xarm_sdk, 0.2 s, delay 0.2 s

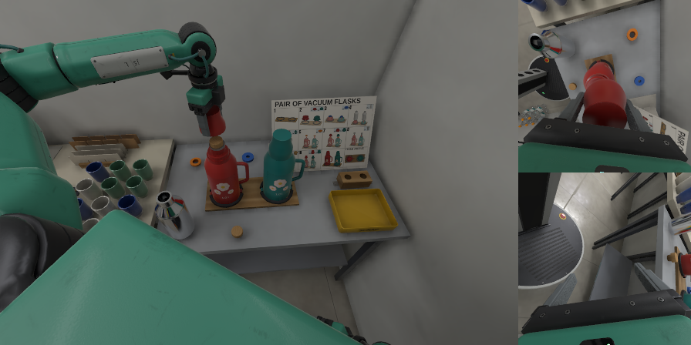R 218 -59 -6, -5 73 -68, 32 65 69, 110. L 520 390 340, 0 0 -100, 99 15 0, 74. Base. Head 27 50. Camera 121 36 734, 57 29 -77, 45 -89 0
right.set_servo_cartesian([217.8, -59.3, -5.6, 134.7, -15.5, 168.8])
right.set_gripper_position(850)
left.set_servo_cartesian([519.5, 390.5, 339.9, -179.8, -0.1, 98.6])
left.set_gripper_position(568)
base.move(0.0, 0.0, 0.0)
head.move(26.9, 50.0)

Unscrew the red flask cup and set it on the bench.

right.set_servo_cartesian([218.2, -59.1, -5.7, 134.6, -15.5, 168.9])
left.set_servo_cartesian([581.4, 450.4, 307.6, -179.6, -0.1, 60.6])
left.set_gripper_position(492)
base.move(0.1, -0.1, 0.0)
